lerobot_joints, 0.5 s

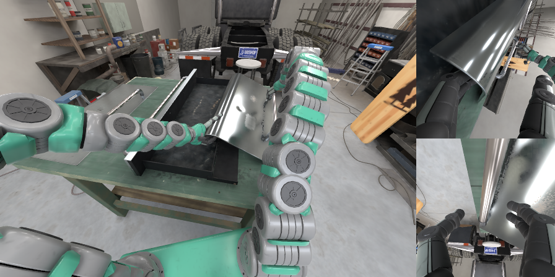R joints 12 16 10 8 -13 23 -103, 772 -600 1057, 40 -21 -89, 31 95 -8, 76, tips 0 -47 145, 12 46 147, -12 46 147. L joints -20 1 24 36 -4 -3 124, 501 -127 1056, 46 -74 -49, 26 -42 87, 89, tips 0 95 134, 12 -6 144, -12 -16 147. Camera 30 -15 1495, 70 -13 -70, -18 -98 0
{"right_j1.pos": 11.9, "right_j2.pos": 16.4, "right_j3.pos": 10.4, "right_j4.pos": 7.9, "right_j5.pos": -12.5, "right_j6.pos": 23.5, "right_j7.pos": -102.8, "right_grip.pos": 60, "right_thumb_x.pos": 0.0, "right_thumb_y.pos": -47.0, "right_thumb_z.pos": 145.4, "right_index_x.pos": 11.5, "right_index_y.pos": 45.6, "right_index_z.pos": 146.7, "right_middle_x.pos": -11.5, "right_middle_y.pos": 45.6, "right_middle_z.pos": 146.7, "left_j1.pos": -19.9, "left_j2.pos": 0.8, "left_j3.pos": 24.1, "left_j4.pos": 36.0, "left_j5.pos": -3.8, "left_j6.pos": -3.1, "left_j7.pos": 124.2, "left_grip.pos": 71, "left_thumb_x.pos": 0.0, "left_thumb_y.pos": 95.5, "left_thumb_z.pos": 133.9, "left_index_x.pos": 11.5, "left_index_y.pos": -6.3, "left_index_z.pos": 143.6, "left_middle_x.pos": -11.5, "left_middle_y.pos": -15.9, "left_middle_z.pos": 147.1}

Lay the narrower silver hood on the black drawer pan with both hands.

{"right_j1.pos": 11.8, "right_j2.pos": 17.1, "right_j3.pos": 10.6, "right_j4.pos": 7.6, "right_j5.pos": -11.9, "right_j6.pos": 23.1, "right_j7.pos": -103.2, "right_grip.pos": 46, "right_thumb_x.pos": 0.0, "right_thumb_y.pos": -37.3, "right_thumb_z.pos": 145.5, "right_index_x.pos": 11.5, "right_index_y.pos": 36.0, "right_index_z.pos": 146.7, "right_middle_x.pos": -11.5, "right_middle_y.pos": 36.0, "right_middle_z.pos": 146.7, "left_j1.pos": -10.2, "left_j2.pos": 3.1, "left_j3.pos": 29.9, "left_j4.pos": 35.9, "left_j5.pos": -14.1, "left_j6.pos": 1.1, "left_j7.pos": 113.1, "left_grip.pos": 70, "left_thumb_x.pos": 0.0, "left_thumb_y.pos": 95.6, "left_thumb_z.pos": 133.6, "left_index_x.pos": 11.5, "left_index_y.pos": -6.5, "left_index_z.pos": 143.4, "left_middle_x.pos": -11.5, "left_middle_y.pos": -15.1, "left_middle_z.pos": 146.9}
